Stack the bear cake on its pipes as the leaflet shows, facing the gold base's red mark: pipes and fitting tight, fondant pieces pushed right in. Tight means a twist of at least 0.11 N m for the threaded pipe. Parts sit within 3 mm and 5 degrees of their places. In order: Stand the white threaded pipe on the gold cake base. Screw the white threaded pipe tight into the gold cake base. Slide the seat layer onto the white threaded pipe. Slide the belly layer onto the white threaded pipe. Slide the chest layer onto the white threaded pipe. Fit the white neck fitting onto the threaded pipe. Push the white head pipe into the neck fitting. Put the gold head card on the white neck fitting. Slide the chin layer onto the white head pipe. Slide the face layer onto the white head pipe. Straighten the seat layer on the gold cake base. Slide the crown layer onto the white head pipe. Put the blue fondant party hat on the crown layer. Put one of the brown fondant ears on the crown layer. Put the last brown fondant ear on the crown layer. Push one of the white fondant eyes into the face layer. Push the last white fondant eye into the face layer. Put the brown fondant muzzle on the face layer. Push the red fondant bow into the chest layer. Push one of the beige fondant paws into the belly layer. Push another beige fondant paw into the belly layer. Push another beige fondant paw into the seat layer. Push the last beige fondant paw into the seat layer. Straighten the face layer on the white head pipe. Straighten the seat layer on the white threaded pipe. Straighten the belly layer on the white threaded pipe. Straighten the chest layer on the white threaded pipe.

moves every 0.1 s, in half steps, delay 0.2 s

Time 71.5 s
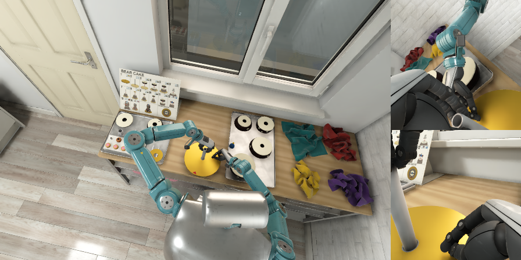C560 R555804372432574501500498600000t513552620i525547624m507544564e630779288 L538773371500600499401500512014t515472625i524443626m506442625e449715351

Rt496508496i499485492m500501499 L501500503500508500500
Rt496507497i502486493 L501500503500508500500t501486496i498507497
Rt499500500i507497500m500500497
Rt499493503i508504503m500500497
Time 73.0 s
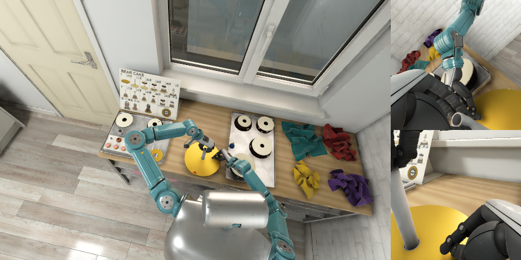C560 R554804372432574501499499600000t513554619i524544623m507544566e630779288 L538773371500600499401500517013t516470624i524442625m507443625e449715351

Rt495490504i501505502m500500497 L499500502500520500500
Rm500499500 L499500502500530500500
Ri500503501m500499502 L500500500500534500500
Ri500501500m500499503 L500500500500536500500e524496515
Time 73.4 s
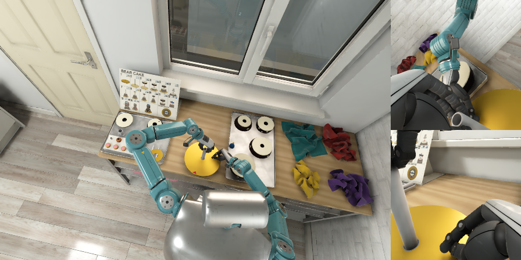C560 R555804372432574501500498600000t513553620i525547624m507545563e630779288 L537773371500600499403500526013t516470624i524442625m507443625e450715352

Rm500500503 L501500503499538502500
Rm500500503 L501500503499538502500
L501500503500538500500
L501500503500538500500t499484495i498509497m499507497
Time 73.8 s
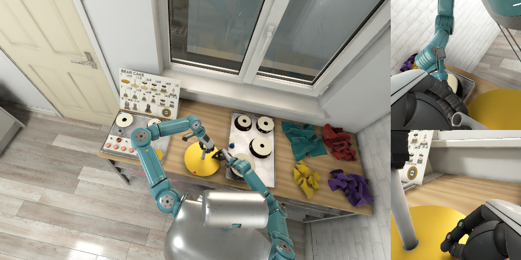C560 R555804372432574501500498600000t513553620i525547624m507544566e630779288 L538773371500600499414500551013t516470624i524442625m507443625e455715355

Rt495498501i501494498m500500501 L501502503500536500500t499485495i498508497
Rt496505497i498485492m500500499 L501500503500536500500t499483495i498509497m499508497
Rt496504498m500500497 L501500503502538501500t499481494i498510496m500508496
Rt495496501i503498499 L501500503502538501500t500480493i498511496m500509496e535496515
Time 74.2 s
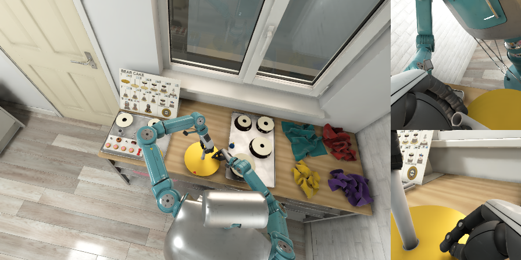C560 R555804372432574501500499600000t513554620i523544623m507544567e630779288 L537773371500600499434501575013t516470624i524442625m506443625e463717359

Rt498490503i507506503m500500497 L501502503500536500500t499484495i498510497m500508497
Rm500500499 L501500503499536502500t498486496i498508497m500507497
Ri502504502m500500501 L501500503499538502500t498484495i498510497
Rt495494502i501499500m500499503 L501502503500538500500t498481494i498511496m500508496e535494508
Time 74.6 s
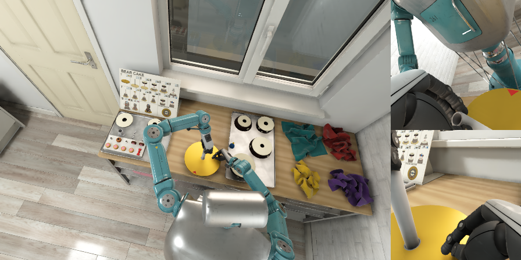C560 R555804372432574501499498600000t513553619i524545623m506545564e630780288 L538773372500600499454501589013t517470624i524441626m506443625e468717361

Rt496501499i501492497 L501502503500536500500i498512496
Rt496507497i499483492m500500499 L499500502502526501500t496481493
Rt497507497i499486493 L499502502502518501500m499508496
R501502503500500500500m500500497 L499502502500496500500
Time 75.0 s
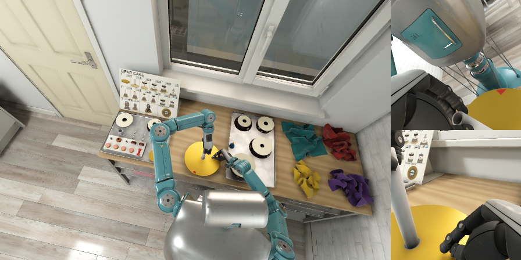C560 R555804372433574501499499600000t513553619i525544623m506544567e630779288 L538773372500600499479501598012t519470624i524441626m507444625e475716363

Rt498499501i507498498m500500498
Rt500506498i507489493m500500499 Lt495481493
Rm500500499 L502500501
Ri504491495
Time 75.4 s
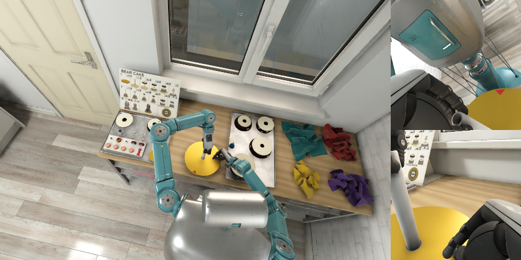C560 R554804372432574501499498600000t509553619i521541621m506545565e630779288 L538773372500600499479501598012t518470624i524442626m506444625e476717364

R503508499t500502500i506503500m500500497
Rt500494504i507508503 Le497516501
Rt500490506i506511504 Lt495481494e495536502
Ri503509503m500499501 Le497548503
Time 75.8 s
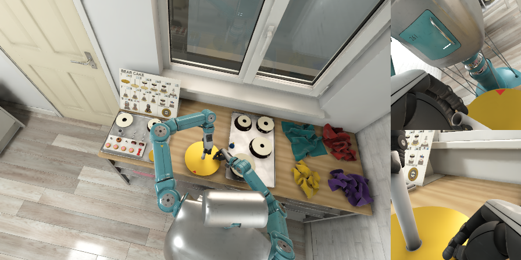C560 R554803372432574501499498600000t509553619i520539619m506546564e630779288 L538773372500600499479500598012t517470624i524442626m506444625e476717364

Ri499504501m500498503 Le499548502
Rm500498503 Le500546500
Rm500498503 Le506544502
Lt494481493e508546501
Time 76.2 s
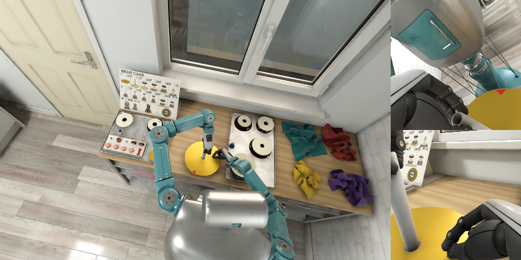C560 R555803373432574501499498600000t511548624i524548623m506545564e630779288 L538773372500600499479501598012t517470624i524442626m506443625e475726364

Rm500499503 Le511548500
Le514548497
Le517546495
Le516538497
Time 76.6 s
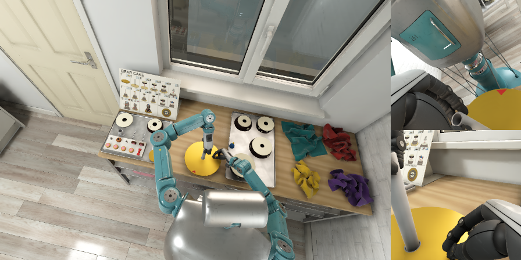C560 R555803372432574501499498600000t511548624i523549623m506545566e630779288 L538773372500600499478501598012t516470624i524442626m506443625e476736364

hold
hold
hold
Lt497489497i499506498m500504498
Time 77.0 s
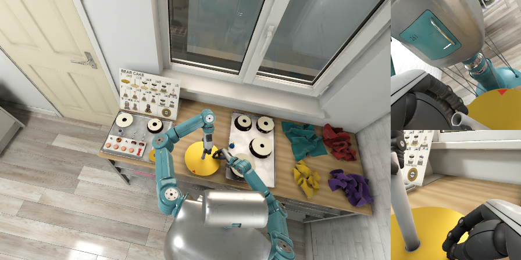C560 R555803372432574501499498600000t511548624i523549623m506545566e630779288 L538773372500600499478501598012t516470624i524442626m506443625e478743363

Lt500499500i500501500m500501500
Lt500501500i500499500m500499500
Lt500501500i500498500m500498500
Lt499501500i500498500m500497500
Lt499502500i500497500m500497500
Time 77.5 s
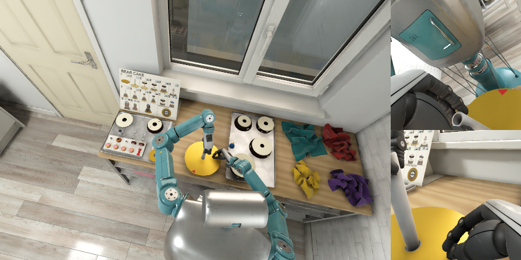C560 R555803372432574501499498600000t511547624i523549623m506545566e630779288 L538773372500600499479501598015t517472625i525441626m506443625e478743363

Lt499507499i499490499m500490500
Lt499508499m500490500
Lt499504500
Lt499499500
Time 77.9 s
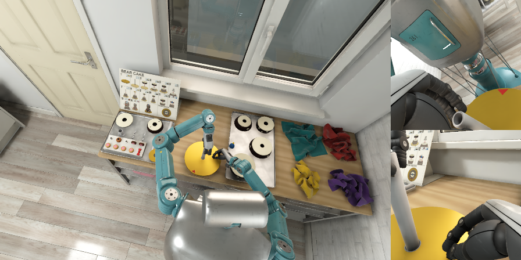C560 R555803372432573501499498600000t512547624i523549623m506545567e630779288 L538773372500600499479500598026t516476624i524434625m506435625e478743363

R498506499 L499496502m501499500
R500500500t496496500 L499486502t500498500
R504486501t496493501i500502501 L497468501499496502500e497474503
R516470504501504504500t497479503i499515504m500500502 L496446501499490504500e490450505
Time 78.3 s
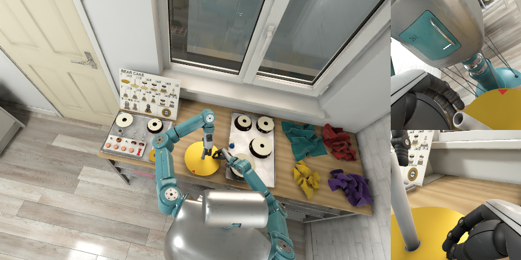C560 R555803372432574501499498600000t511547624i523548623m506545567e630779288 L538772372500600499479501598032t515477624i524429625m506430625e478743363

R534462512500508511500t500464502i499531504m500500505 L491430501498476506500e478436503
R563470525502514518500t502462500i496540501m500500506 L483420500499456510500e467440499
R589476536504520525500t503473498i495529498m500499505 L475416504495440513500e460452492
R606482542504524529500t503487498i496515498 L471418504491432514500e454464486
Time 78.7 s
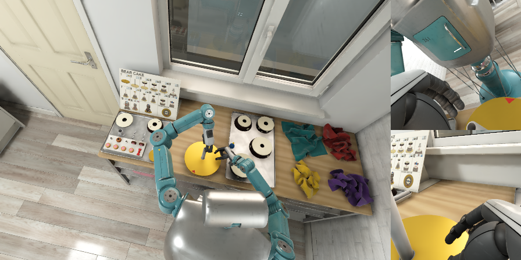C560 R560797374429570504504498600022t508520627i523570627m506544571e632778288 L536760372496600498466500594032t515477624i524429625m507430625e476734364

R611484546504526531500t503496498i497505499 L468422506487428512500e451466482
R609488545504526531500i498501500 L468430506484428509500
R595488538503524527500t502500499i498500500 L468436508481432506500
R573490528503518520500 L468442508478434503500
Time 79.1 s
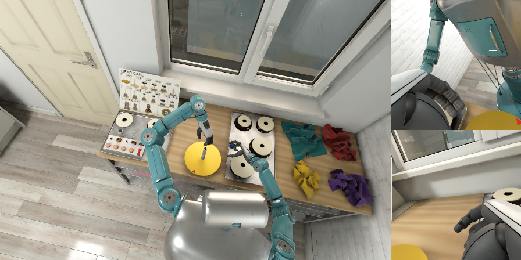C560 R582792384417553519521498598051t512502625i518592625m506543574e639777283 L530743373490599488425500566032t515477624i524429625m507430625e467725362

R546494519502512513500 L468448508475436499500
R522498510500506506500t501500500 L466454507472438496500
Ri499500500 L464458506469440493500
L464464506465442492500
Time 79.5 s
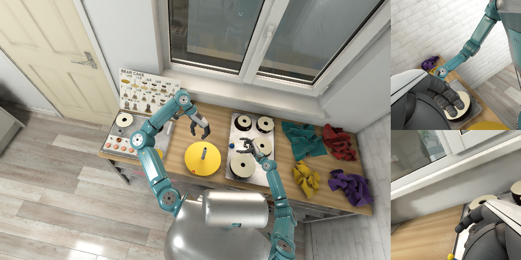C560 R595790390414541530533501595051t514502624i516592625m506543574e641777281 L523730373500595468403507522032t515477624i524429625m507430625e456721357

Rt501500500 L466468507464446489500t500506500i500495500m500494500
L468472506464454487500t500511500i500489500m500488500
L473474503470464489500t500516500i500484500m500484500
L484472503481480493500t500518500i500483500m500483500
